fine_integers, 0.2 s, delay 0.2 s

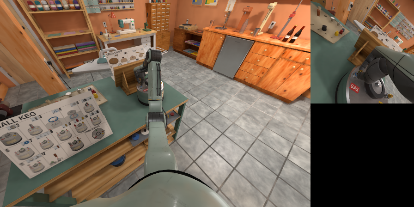R 685 370 192, 2 5 -100, 47 88 5, 0, tips 19 43 149, 21 69 151, 8 54 78, -13 51 69. Base. Head 21 45. Camera 106 29 638, 66 25 -71, 36 -93 0
68499,37006,19156,7670,30342,771,0,1934,4253,14867,2149,6878,15054,843,5379,7820,-1330,5076,6902,0,0,0,3683,7866

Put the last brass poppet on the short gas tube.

68541,36931,17993,7667,30336,776,0,1954,5015,14671,2252,6198,14822,840,5321,7886,-1327,5041,6954,-7,0,3,3689,7864
